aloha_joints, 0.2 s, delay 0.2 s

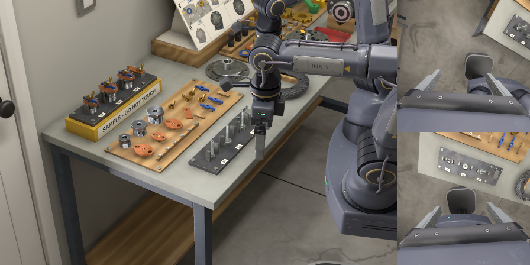R joints -37 16 -3 98 -16 78 39, 372 -65 267, 0 0 -100, 0 -100 0, 110. L joints 1 -5 5 99 -19 87 6, 343 288 309, 0 0 -100, 0 -100 0, 110. Torso joints 520. Base. Camera 240 1539 1210, 16 -80 -58, -98 -19 -1
[0.017, -0.088, 0.096, 1.733, -0.339, 1.527, 0.099, 1.00, -0.648, 0.275, -0.048, 1.715, -0.281, 1.365, 0.688, 1.00, 0.520, 0.000, 0.000, 0.000]

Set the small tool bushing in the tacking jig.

[0.018, -0.082, 0.094, 1.730, -0.340, 1.526, 0.097, 1.00, -0.647, 0.280, -0.049, 1.710, -0.280, 1.365, 0.686, 1.00, 0.520, 0.011, 0.011, 0.055]
